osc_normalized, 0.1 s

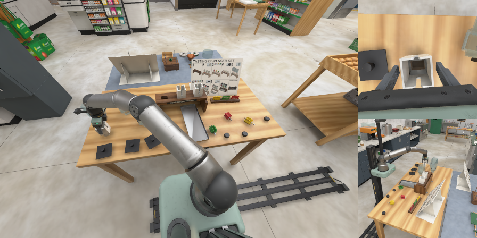R 511 569 85, -3 26 -97, 99 11 0, 79. Base. Camera 6 138 741, 59 -10 -80, -16 -99 0

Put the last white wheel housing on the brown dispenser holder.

[0.000, 0.000, 0.000, 0.000, 0.000, 0.007, 0.30, 0.000, 0.000, 0.000]
